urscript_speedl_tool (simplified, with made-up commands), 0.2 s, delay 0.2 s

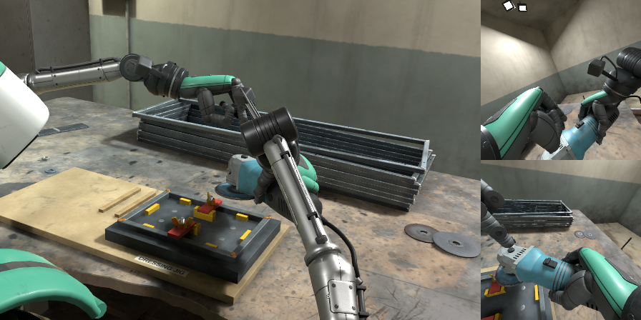R 84 341 738, -26 87 42, 86 0 52, 41, tips 17 18 124, 20 77 126, 4 70 125, -12 66 121, -27 87 110. L 22 232 785, 59 77 -25, -81 57 -16, 0, tips 21 -44 80, 17 -48 125, 6 -44 74, -10 -40 66, -23 -38 60. Base. Camera 500, 2 35 94, 100 -7 0

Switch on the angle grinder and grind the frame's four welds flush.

right: speedl(in_tool([0.003, 0.000, 0.000, 0.02, 0.03, 0.01]), a=5)
right: rq_move(186)
right: set_thumb([0.000, 0.000, 0.000])
right: set_index([0.000, 0.000, 0.000])
right: set_middle([0.000, 0.000, 0.000])
right: set_ring([0.000, 0.000, 0.000])
right: set_little([0.000, 0.000, 0.000])
left: speedl(in_tool([0.029, -0.039, 0.086, 0.00, 0.00, 0.00]), a=5)
left: rq_move(255)
left: set_thumb([0.000, 0.000, 0.000])
left: set_index([0.000, 0.000, 0.000])
left: set_middle([0.000, 0.000, 0.000])
left: set_ring([0.000, 0.000, 0.000])
left: set_little([0.000, 0.000, 0.000])
set_base([0.000, 0.000, 0.00])
